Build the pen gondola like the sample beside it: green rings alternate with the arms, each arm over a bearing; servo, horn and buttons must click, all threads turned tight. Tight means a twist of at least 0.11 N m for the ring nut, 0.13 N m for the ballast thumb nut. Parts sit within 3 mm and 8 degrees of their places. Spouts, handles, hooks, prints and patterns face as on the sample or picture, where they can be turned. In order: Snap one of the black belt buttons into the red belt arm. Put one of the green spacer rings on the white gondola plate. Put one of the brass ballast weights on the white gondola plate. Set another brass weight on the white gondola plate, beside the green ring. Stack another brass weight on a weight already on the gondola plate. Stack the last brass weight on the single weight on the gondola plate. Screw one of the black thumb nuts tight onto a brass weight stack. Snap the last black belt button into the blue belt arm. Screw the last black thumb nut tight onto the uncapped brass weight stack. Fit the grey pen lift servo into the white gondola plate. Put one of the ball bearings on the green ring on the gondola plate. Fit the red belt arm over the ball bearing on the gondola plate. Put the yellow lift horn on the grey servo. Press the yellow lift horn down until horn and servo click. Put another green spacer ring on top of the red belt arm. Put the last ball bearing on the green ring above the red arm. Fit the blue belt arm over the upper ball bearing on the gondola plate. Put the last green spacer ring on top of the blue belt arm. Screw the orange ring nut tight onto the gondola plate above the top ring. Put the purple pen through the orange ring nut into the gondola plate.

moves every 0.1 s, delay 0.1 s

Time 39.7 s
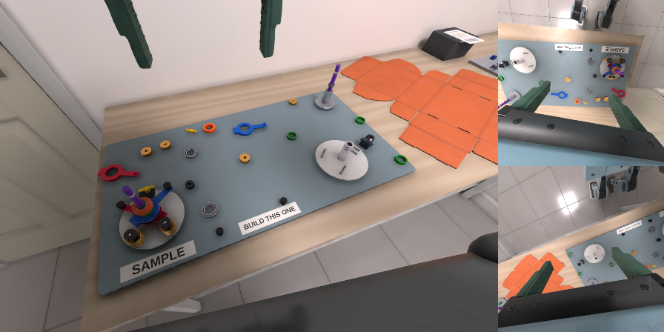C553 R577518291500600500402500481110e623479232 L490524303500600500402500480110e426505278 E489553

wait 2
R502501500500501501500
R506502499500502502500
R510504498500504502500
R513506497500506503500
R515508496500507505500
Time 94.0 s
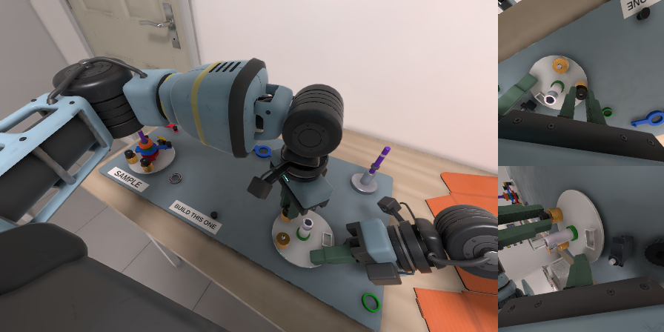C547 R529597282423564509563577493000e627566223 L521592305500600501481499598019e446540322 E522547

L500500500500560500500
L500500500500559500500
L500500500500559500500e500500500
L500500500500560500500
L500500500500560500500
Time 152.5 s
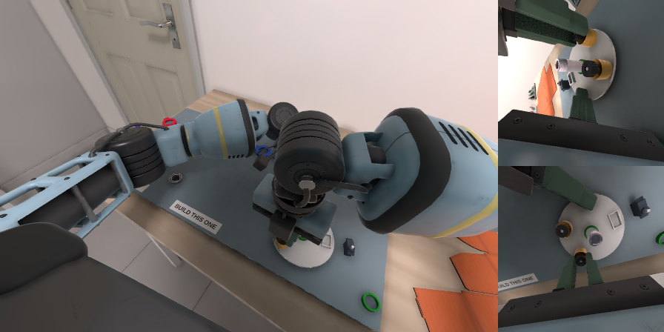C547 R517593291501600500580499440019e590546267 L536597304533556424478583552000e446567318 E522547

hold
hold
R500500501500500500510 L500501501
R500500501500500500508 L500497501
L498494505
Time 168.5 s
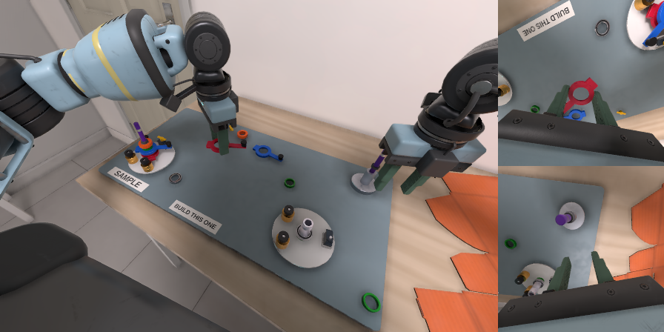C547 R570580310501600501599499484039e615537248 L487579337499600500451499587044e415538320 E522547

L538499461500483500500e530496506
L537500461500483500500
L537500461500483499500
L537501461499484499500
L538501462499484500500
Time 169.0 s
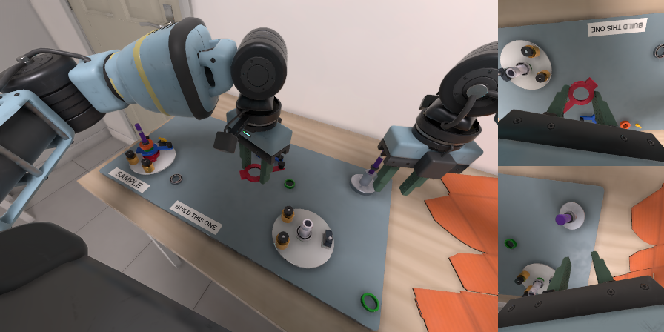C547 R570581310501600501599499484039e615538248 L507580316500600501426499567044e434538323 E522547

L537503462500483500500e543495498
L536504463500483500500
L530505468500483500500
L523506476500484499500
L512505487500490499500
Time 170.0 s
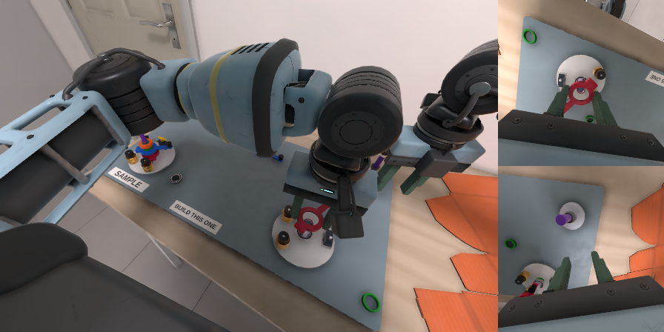C547 R570580310501600501599499484039e615537248 L528583295500600500407500536044e456537320 E522547

L500516501
L499516500
L499516500
L500515500
L500513500
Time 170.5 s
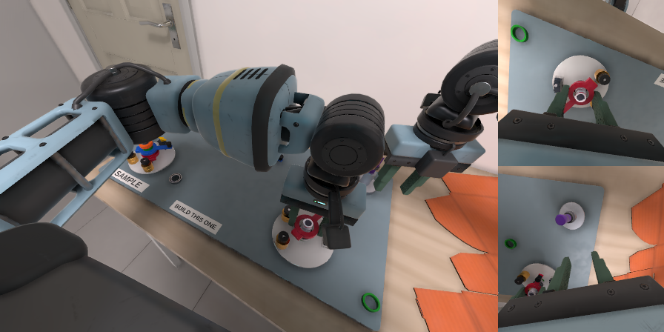C547 R570580310501600501599499484039e615537248 L528591296500600500407500536044e455542320 E522547

L500511499
L500507500
L500505500
L500505500
L500506500e500500500
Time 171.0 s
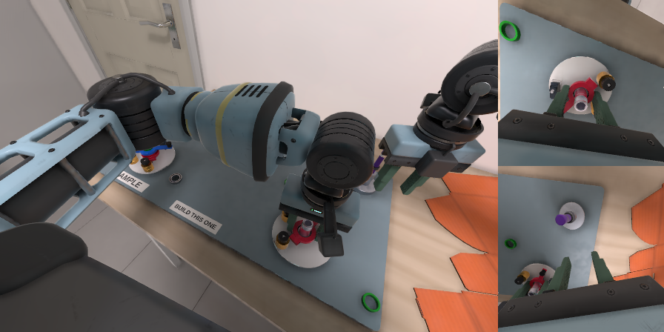C547 R570580310501600501599499484039e615537248 L528596296500600500407500536044e455544320 E522547

L500508500
L500511500500500500500
hold
hold
L500506500
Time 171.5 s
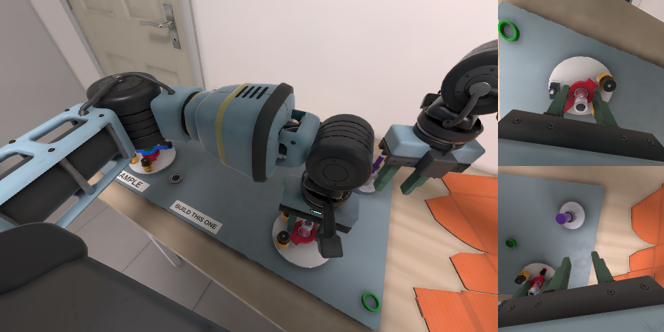C547 R570580310501600501599499484039e616538248 L528596296500600501407500536044e456544321 E522547

L500502500499500500510
L500500500500500500509
hold
hold
L500499500
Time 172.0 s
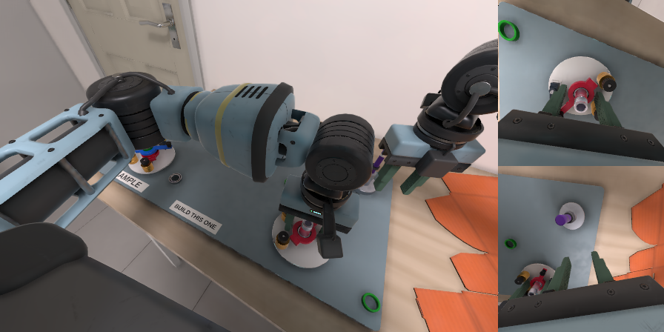C547 R570580310501600501599499484039e615537248 L528596296500600501407500536053e455544320 E522547

hold
L500497500
L499484501500499500500
L498470506500498500500
L491470521500494500500
L483478537500490500471
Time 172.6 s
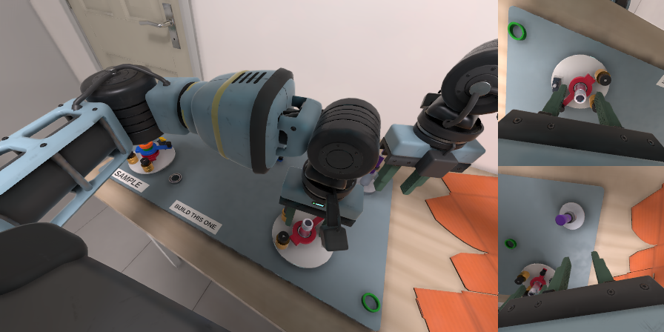C547 R570580310501600501599499484039e615537248 L527587298500600501406500534053e453539321 E522547

L478486547499488500500e470490504
L477492549500488500500e471493503
L477496549500488500500
L477499549500489500500
L477500550500489500500
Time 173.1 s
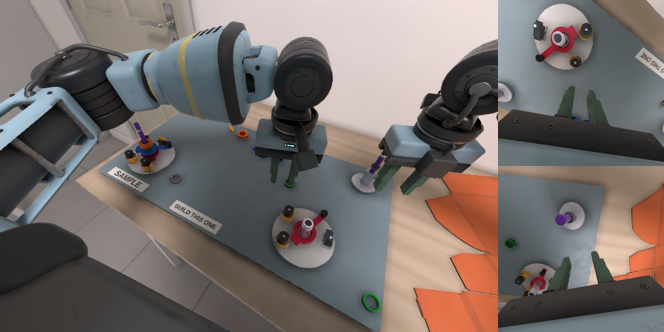C547 R570580310501600501599499484039e615537248 L515581323501600500401501513024e437537322 E522547

L477501550501488500500
L477502550501488500500
L477503550500488500500
L477505549500488500500e494499500
L478506549501488500500
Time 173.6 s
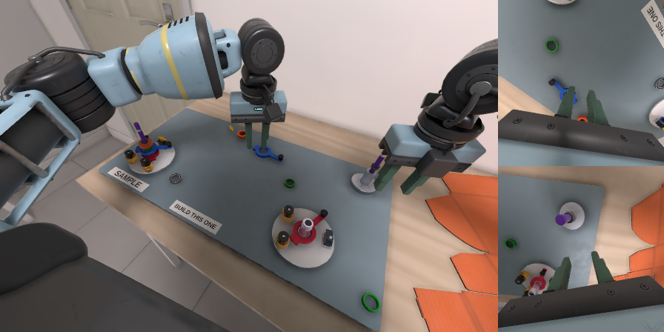C547 R570580310501600501599499484039e615537248 L502582350501600500400501490024e430538322 E522547

L478507549501489500500
L478509549501489500500
L478512548501488501500
L480515546501488501500
L484519536501488500500
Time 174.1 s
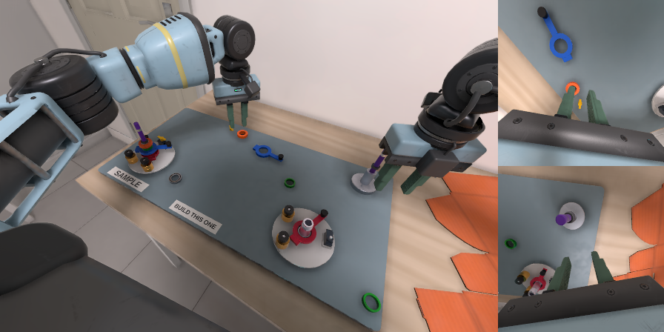C547 R570580310501600501599499484039e615537248 L489587376500600500405500469024e436540322 E522547

L489520524501489500500
L495513512501494500500
L499505504
hold
L501500500500500500500
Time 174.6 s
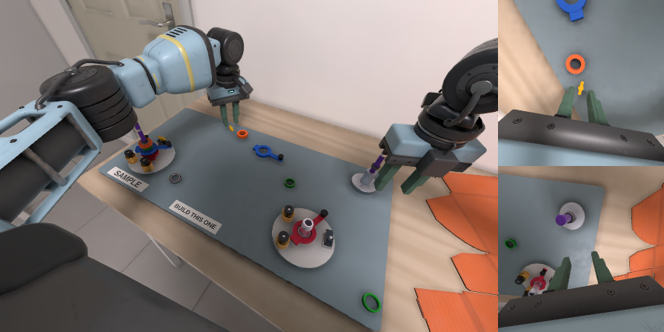C547 R570580310501600501599499484039e615537248 L485594385500600501410500457024e439542322 E522547

hold
hold
L500504499500499500500
L500510499
L500514500
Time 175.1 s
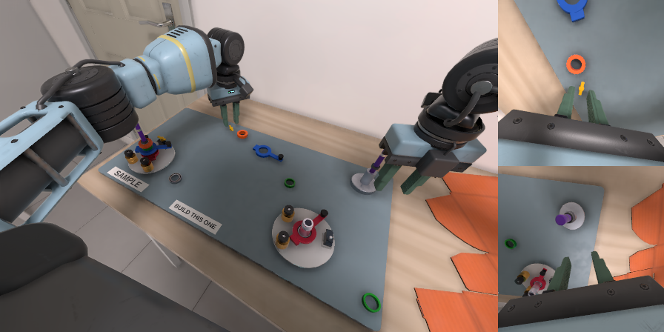C547 R570580310501600501599499484039e615537248 L485595384500600500410500457024e439543322 E522547

L500513500500499500484
L500508500
L500502500500500500500
hold
L500499500500500500497
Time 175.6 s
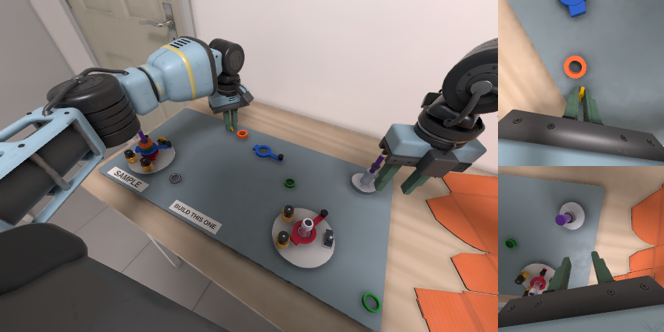C547 R570580310501600501599499484039e615537248 L485599384500600500410500456010e439545322 E522547

L500500500500500500497
L500498500500500500497e500495500
L503486496500503500497
L506473490500505500497
L513471477500507500497
L519475465500508500497
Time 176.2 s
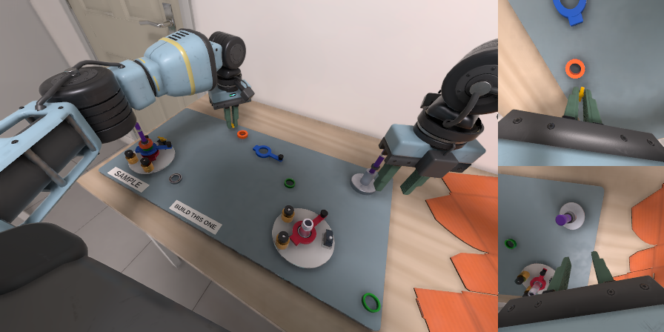C547 R570580310501600501599499484039e615537248 L487592381500600501408500460010e436541323 E522547

L522482458499509500497
L524486456499510500497e491493499
L525489454499510500497e498493500
L525491454499509500497e502494500
L526493454499509500497
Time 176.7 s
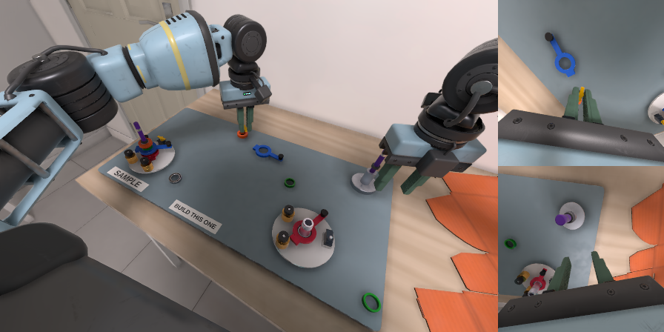C547 R570580310501600501599499484039e615537248 L500583359500600501403500477010e433537322 E522547

L525496454499509500497
L525496454500509500497
L525497454500509500497
L525498454499509500500
L525499454499510500497e521498499
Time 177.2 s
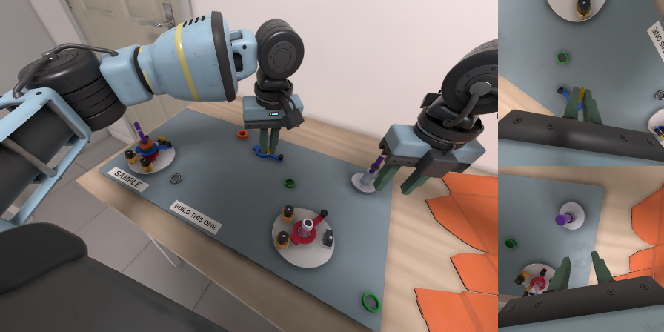C547 R570580310501600501599499484039e615537248 L514581334500600501400500494010e440537322 E522547

L526500455499510500500e523497498
L526500455500509500497e526499497
L525501454500509500497e527500496
L525503454499509500500e528501495
L525505455499509500500e530499493
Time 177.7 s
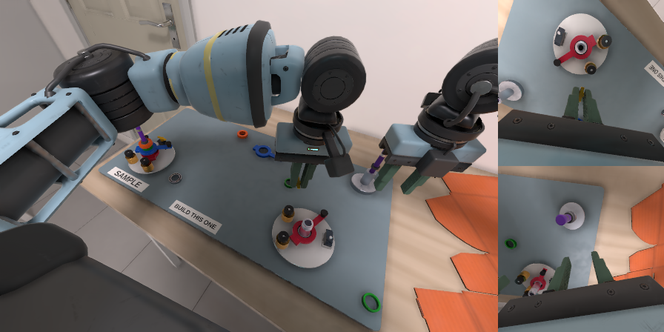C547 R570580310501600501599499484039e615537248 L528581309500600500401500512010e454536320 E522547

L524508457500509500500e532501491
L519510465500509499500
L513513475500509499500
L507509487
L503503496500502500500
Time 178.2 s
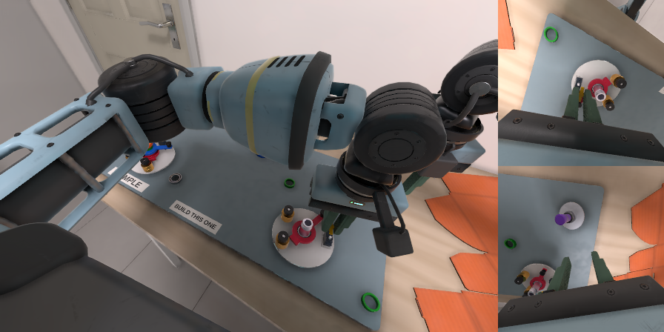C547 R570580310501600501599499484039e615537248 L538586291500600500404500528010e466538317 E522547

hold
hold
L499503501
L499506501
L499509500
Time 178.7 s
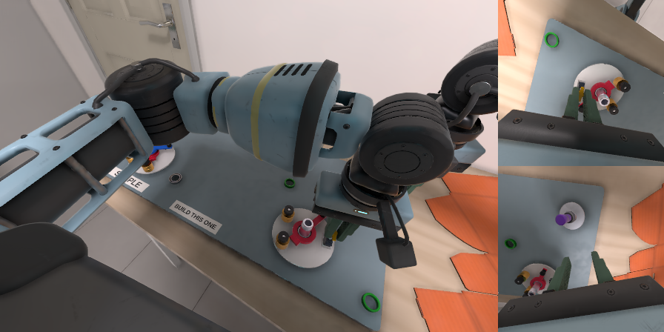C547 R570580310501600501599499484039e615537248 L538588291500600500404500529010e466539317 E522547

L500508500
L500506500
hold
L500501500
hold
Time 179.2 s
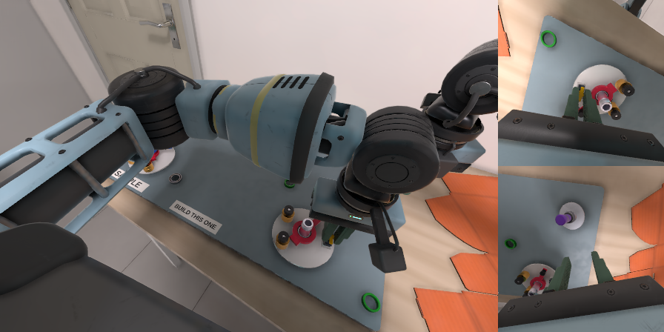C547 R570580310501600501599499484039e615537248 L538591290500600500404500529010e466541317 E522547

hold
L500500500500499500510
L500500500500499500508
hold
hold
hold
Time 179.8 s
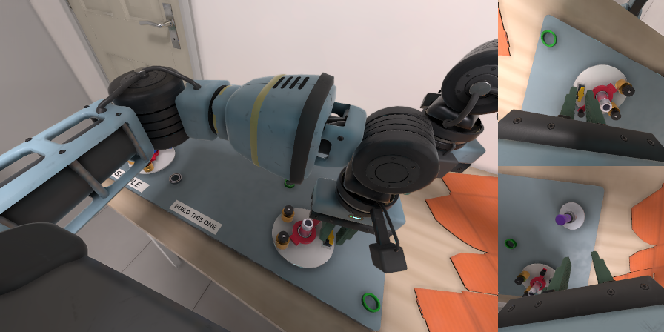C547 R570580310501600501599499484039e615537248 L538591290500600500404500528018e466541317 E522547

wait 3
L499493500500499500500
L498480501500495500500
L489475501500491500540
L475480501500488501540
L471494501500487501540
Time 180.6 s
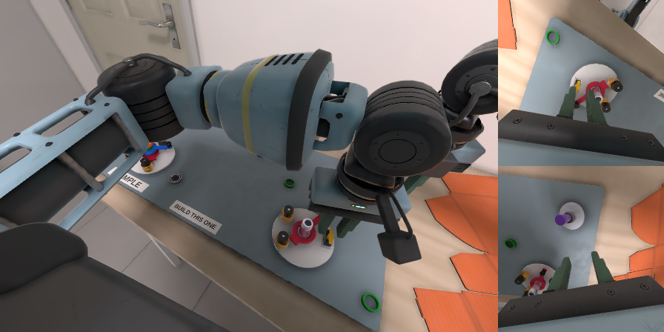C547 R570580310501600501599499484039e615537248 L533582291500600500401500516035e462536318 E522547

L480511501500486500540
L490517500500489500530e490505503
hold
hold
hold
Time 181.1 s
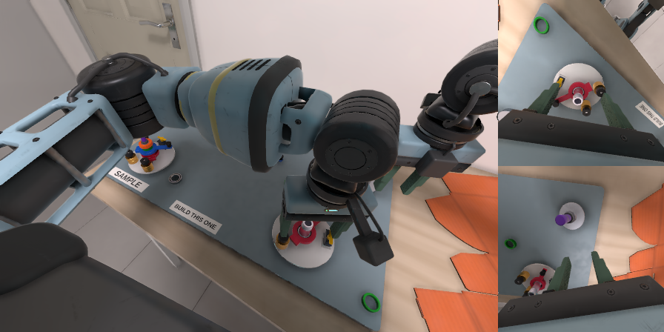C547 R570580310501600501599499484039e615537248 L527586291500600501400500501079e457538320 E522547

hold
L501503500
L501506500
L501507500
L500506500
L500506500
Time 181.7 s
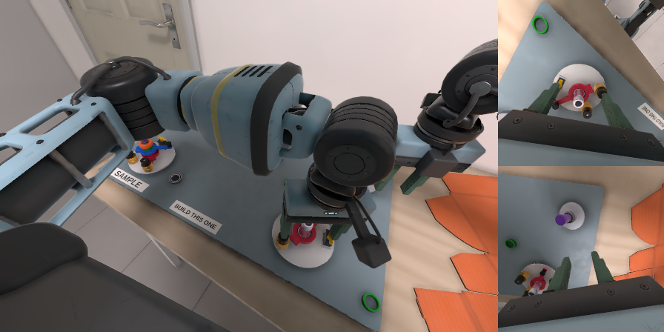C547 R570580310501600501599499484039e615537248 L528589291500600501400500502079e457539320 E522547

L500506500
L500507500
L499509501
L499511501
L499513501
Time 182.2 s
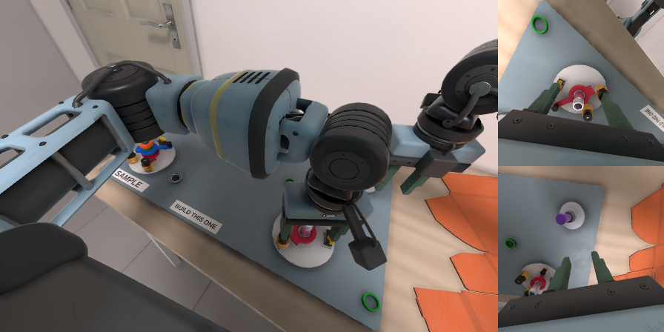C547 R570580310501600501599499484039e616537248 L528590291502600501400502502079e456540320 E522547

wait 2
L499506501
L501500499
L508494492500505502500
L518490482500512501461
L527494472500515500500
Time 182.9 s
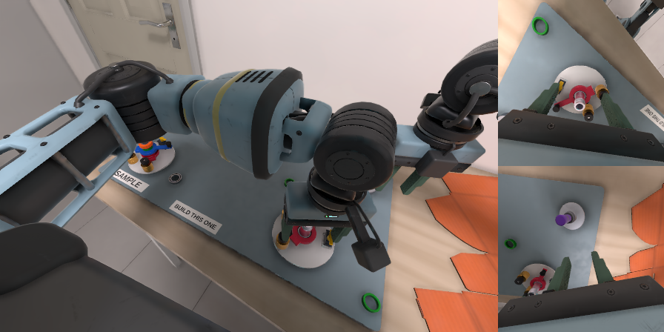C547 R570580310501600501599499484039e615537248 L530588288500600500400500507077e462539318 E522547

L533502465500516500500
L536509463500517500500e545501479
L535512465500517500500
L528514472500517500500
L519515480500516500500
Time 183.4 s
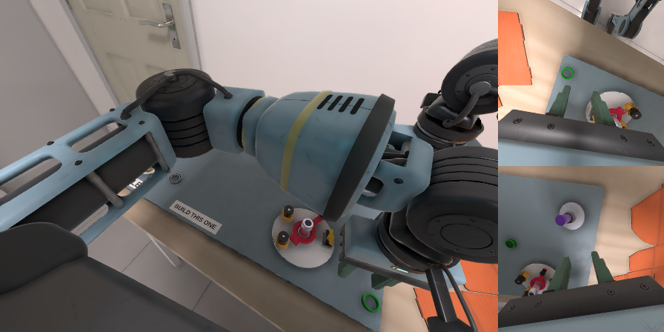C547 R570580310501600501599499484039e615537248 L548591271500600500407499537040e483541308 E522547

L510510490500510499500
hold
hold
L499500500
hold
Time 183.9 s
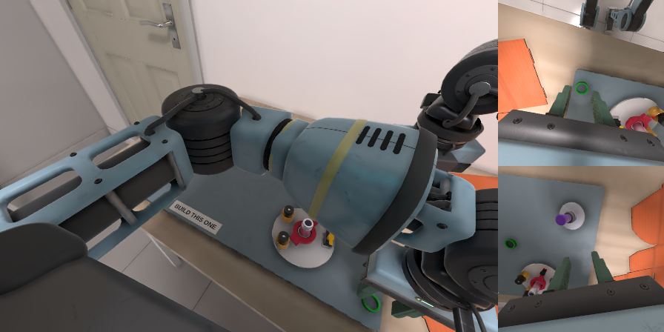C547 R570580310501600501599499484039e615537248 L552595267500600501412500548040e486542306 E522547

L499505500
L499510501
L499512501
L500511500500500500481
L500507499
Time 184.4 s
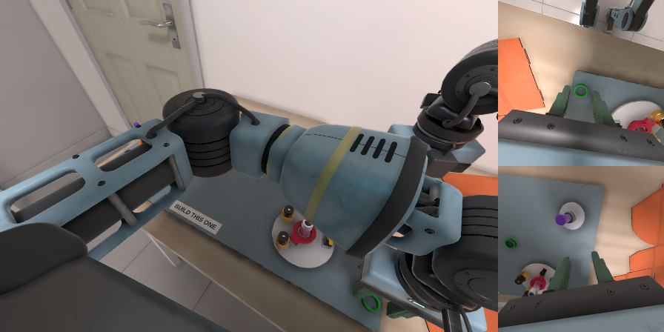C547 R570580310501600501599499484039e615537248 L551599267500600500412500548040e486545307 E522547

L500502500
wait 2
L500500500500500500493
L500497500500500500504
L499484501
L496470505
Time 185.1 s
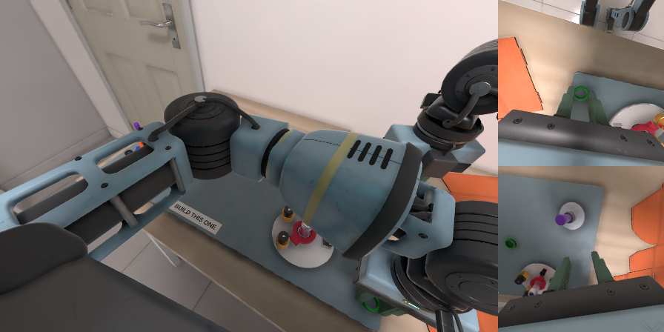C547 R570580310501600501599499484039e615537248 L551599267500600500412500548026e485544307 E522547

L488463514500501501500e487479509
L480463524500502501500e477477514
L474471532
L470480537500501500500
L468490540500502500500
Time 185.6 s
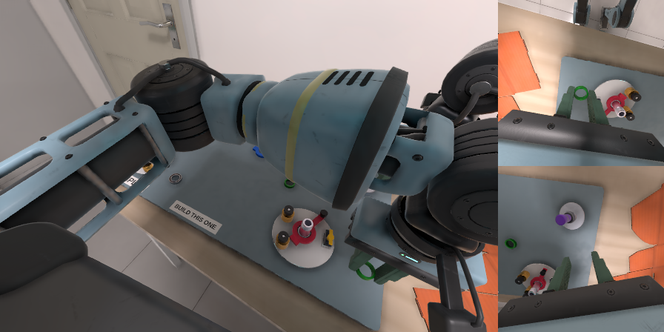C547 R570581310501600501599499484039e615538248 L542581278500600500413500550026e472535315 E522547

L468496539
L473504532500501501500
L481509523500501500500
L491508512500501500500
hold
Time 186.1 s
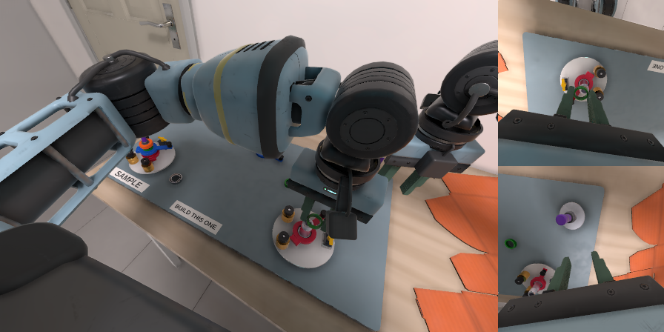C547 R570581310501600501599499484039e615538248 L528582295500600500415500552026e456538320 E522547

L500500500
hold
L500500500
L500503500
L501506499
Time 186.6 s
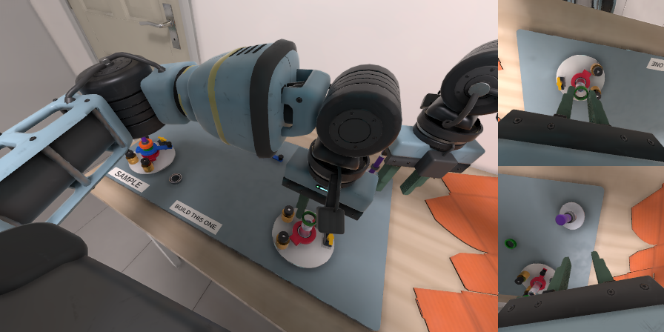C547 R570581310501600501599499484039e615537248 L528582295500600500415500552026e456538320 E522547

L501508499
L500509500
L499511500
L500513500e498504501
L500516500
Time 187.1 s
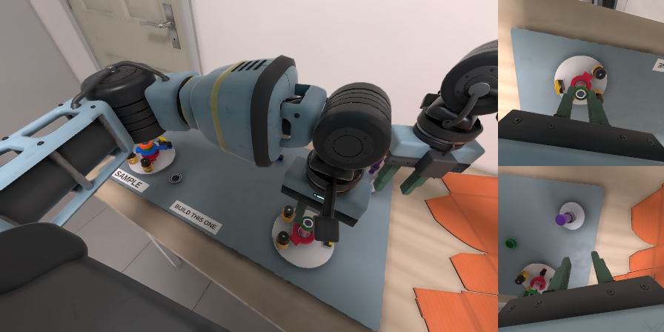C547 R570580310501600501599499484039e615537248 L528588295500600500415500552026e456541320 E522547

L500517500
L500513500
L500508500500500500510
L500503500500500500508
hold
